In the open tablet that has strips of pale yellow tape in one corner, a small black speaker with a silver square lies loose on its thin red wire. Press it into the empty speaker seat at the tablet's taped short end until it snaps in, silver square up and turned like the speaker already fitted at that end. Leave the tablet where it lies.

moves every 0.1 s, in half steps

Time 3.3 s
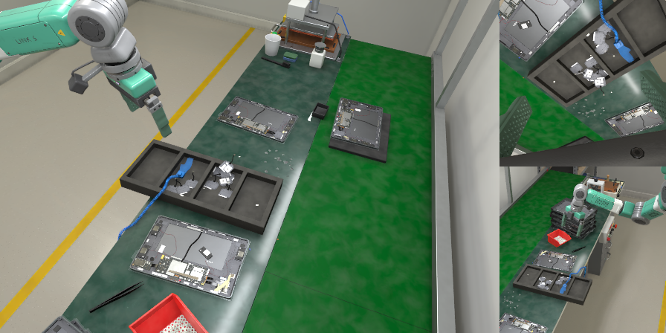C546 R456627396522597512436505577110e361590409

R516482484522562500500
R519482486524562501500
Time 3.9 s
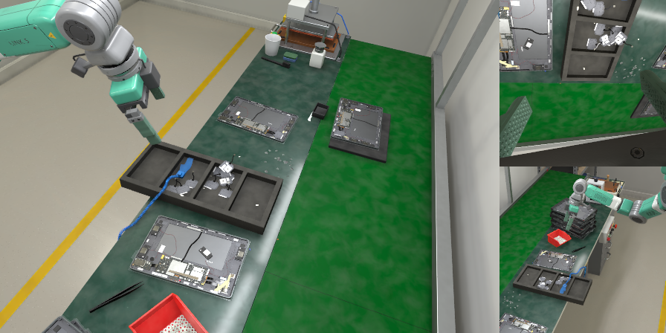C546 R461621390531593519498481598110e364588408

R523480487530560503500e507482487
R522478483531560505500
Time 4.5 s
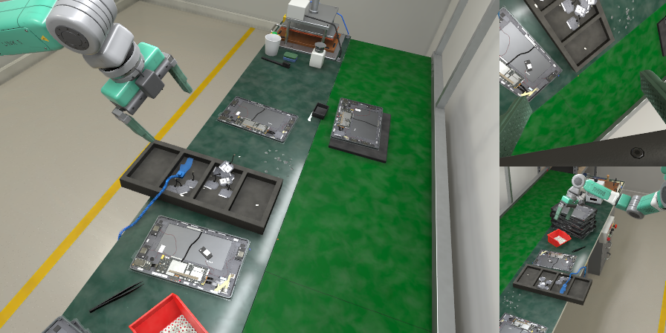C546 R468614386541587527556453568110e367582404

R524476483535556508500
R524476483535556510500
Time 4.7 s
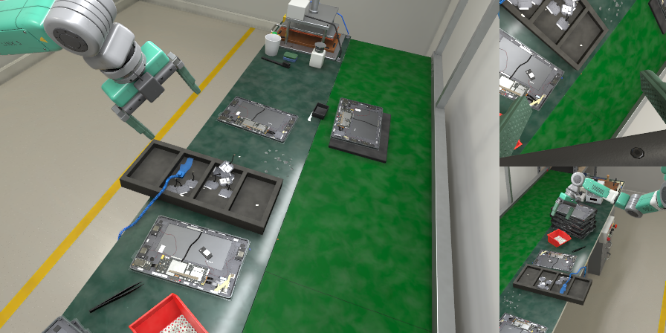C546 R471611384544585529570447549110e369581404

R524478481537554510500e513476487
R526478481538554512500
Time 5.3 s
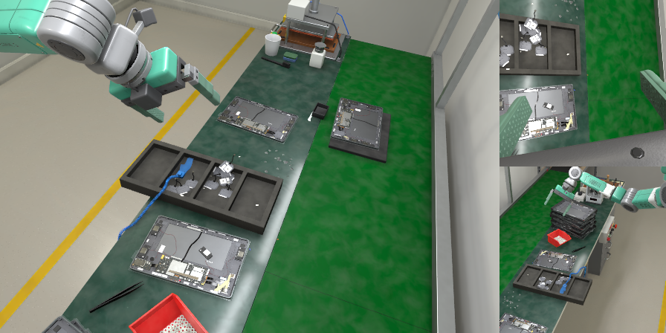C546 R479604378552577536586453479110e375573401

R523476475542550516500
R526478477544550515500
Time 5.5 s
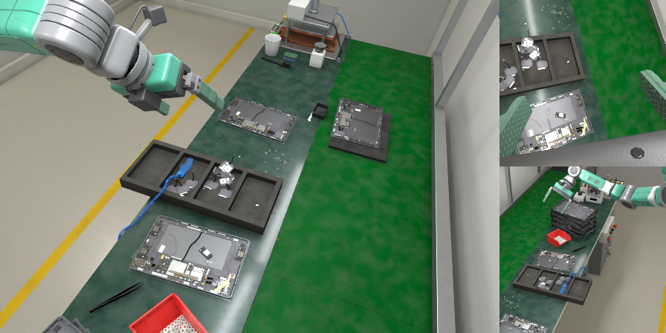C546 R481601375554575538582462457110e378570399

R524478477544548515500
R522478478542546516500e521466488
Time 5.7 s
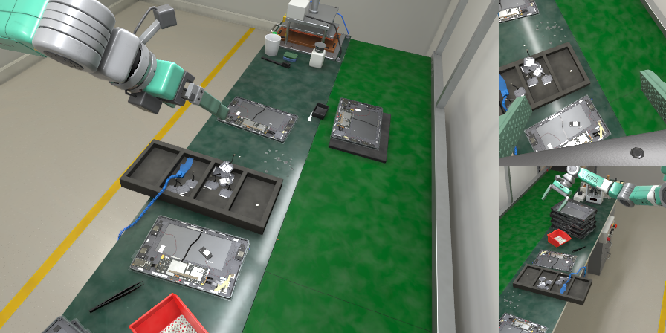C546 R484599372557571541574476438110e381567399

R520482480538538514500
R516486480530530513500
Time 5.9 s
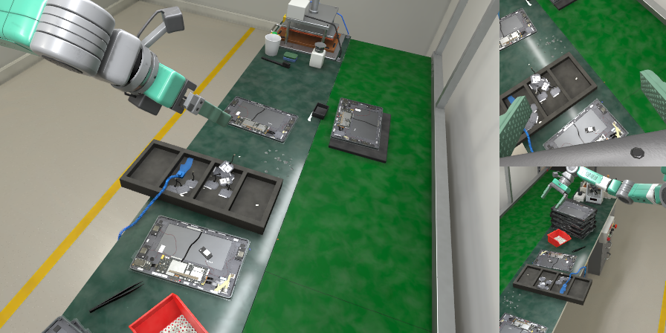C546 R486597370559569542565489425110e382564398

R511490489519520508500
R505494493511510505500
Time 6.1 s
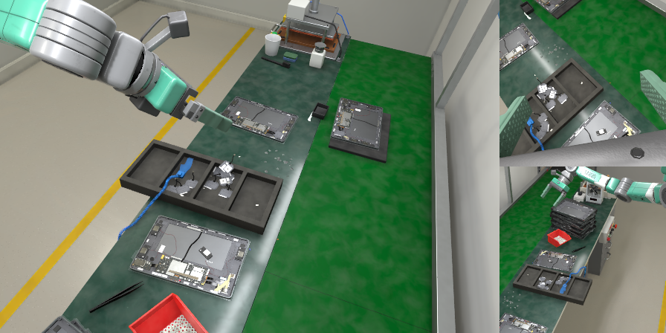C546 R487596369560567543559498420110e384561398

R502500498504504502500
R502500500
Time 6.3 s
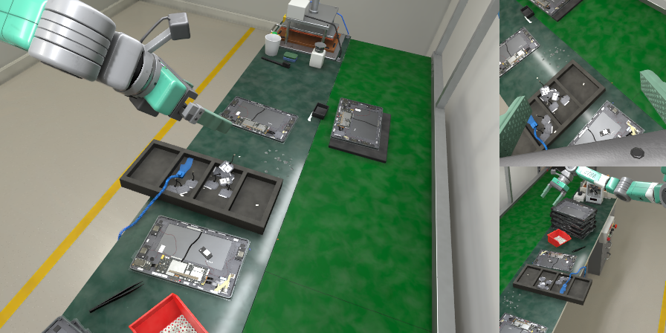C546 R487596368560567543558500419110e385561398

hold
hold
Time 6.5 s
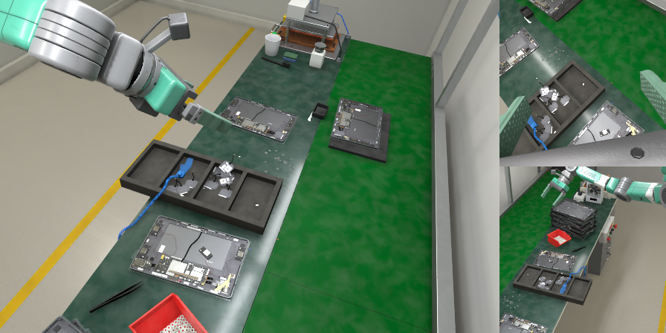C546 R487596368561567543558500418110e385561398

hold
R500504500
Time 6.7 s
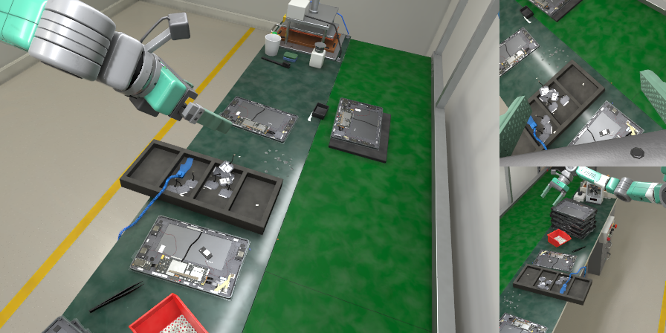C546 R487596368561567543558500418110e385561398

R500510500e500510500
R500518500e500520500
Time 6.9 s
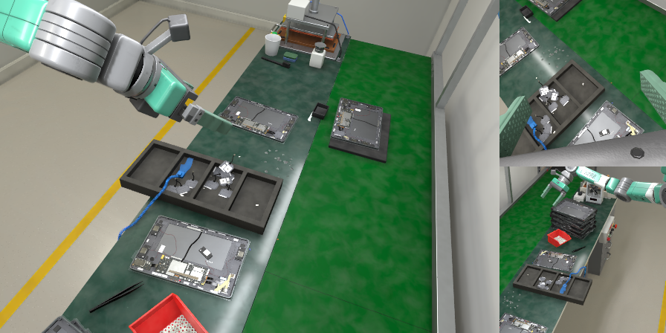C546 R487597368561567543558500418110e385562398

R500524500e500528500
R500528500e500530500
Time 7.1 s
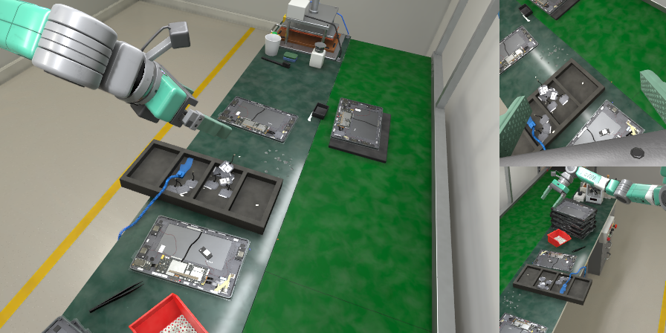C546 R487599368561567543558500418110e385565398

R500536500e498538500
R500544500e498544500
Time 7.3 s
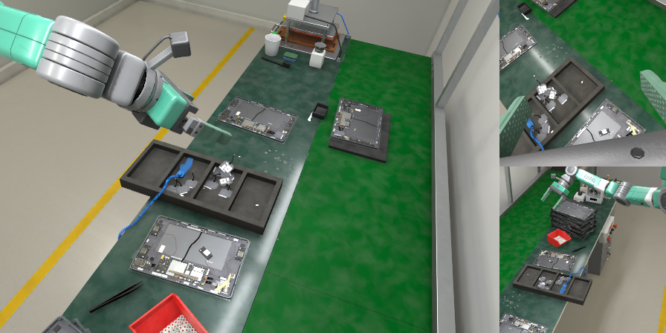C546 R487603368561567543558500418110e385568398

R500550500e500548500
R500556500e500550502
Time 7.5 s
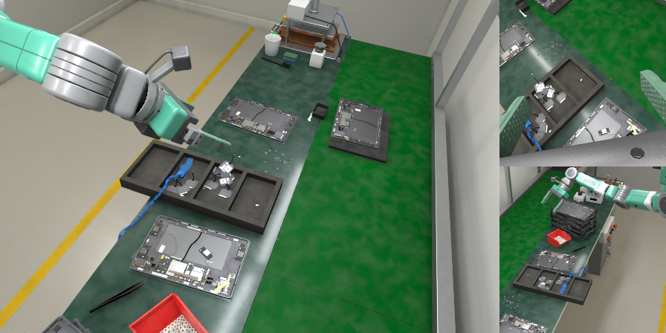C546 R487608368561567543558500418110e385573398

R500558500e500550502
R500554500e500548502
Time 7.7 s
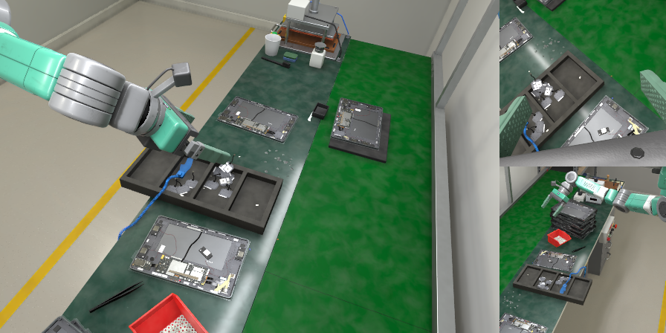C546 R487615368561567543558500418110e385579398

R500544500e500546500
R500542500e500546500
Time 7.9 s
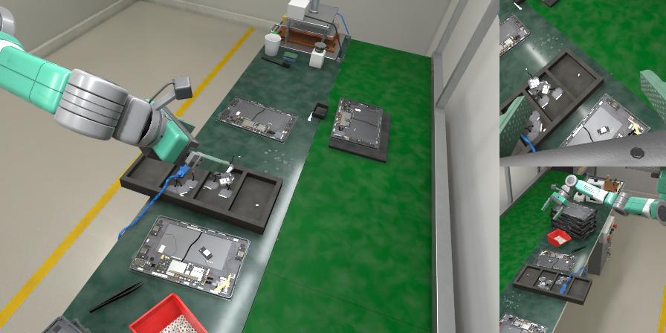C546 R487620368561567543558500418110e385583398

R500546500e500546500
R500544500e500546500
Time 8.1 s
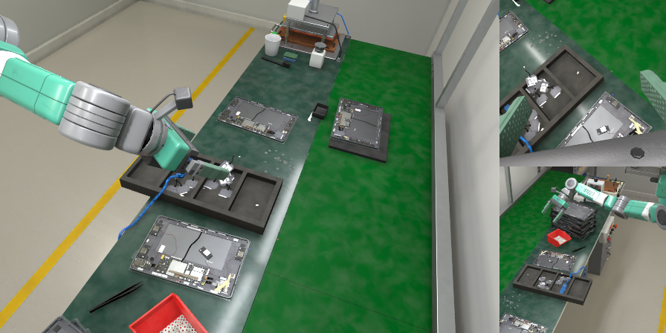C546 R487624368561567543558500418110e385588398

R500544500e500546500
R500544500e500544500
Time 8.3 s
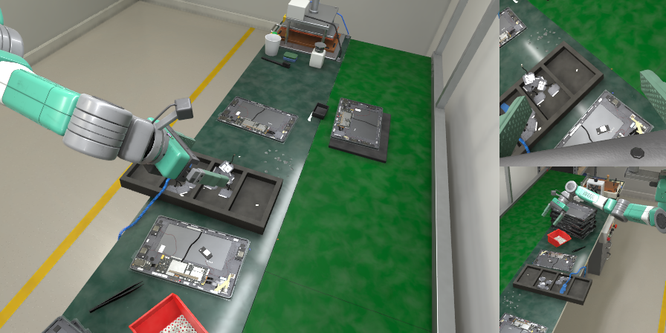C546 R487629368561567543558500418110e385593398

R500544500e500544500
R500546500e500544500
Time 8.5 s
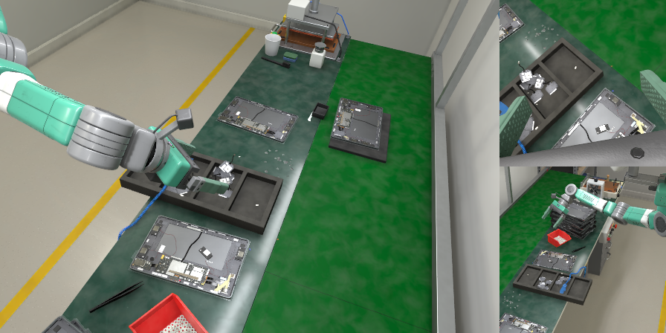C546 R487634368561567543558500418110e385598398

R500544500e500544500
R500542500e500542500
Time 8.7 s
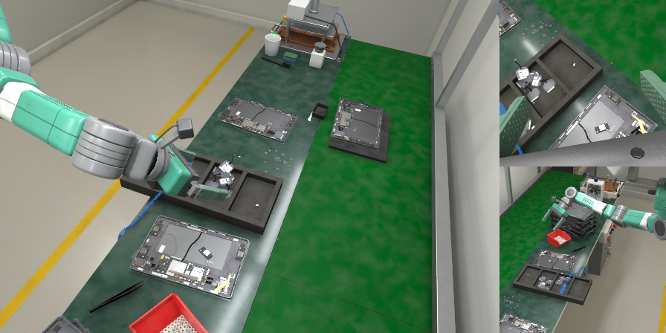C546 R487638368561567543558500418110e385602398

R500540500e498542500
R500544500e500544500
